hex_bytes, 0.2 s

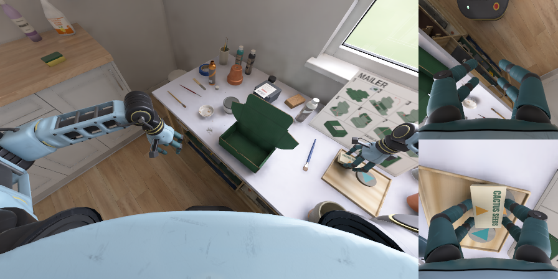R 645 596 233, -1 100 -1, 56 1 83, 47, tips 19 -31 130, 19 32 131, -19 31 131, -19 -32 131. L -148 486 248, 14 99 0, -99 14 1, 35, tips 18 25 131, 19 -26 131, -19 -25 131, -19 26 131. Base. Head 1 60. Camera 1395, 0 86 50, 100 0 0

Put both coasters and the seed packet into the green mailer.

80988B8877EB8109CCB6A800800800800800800800800800800800800800800800800800800B13800800800800800800800800800800800800800800800800800
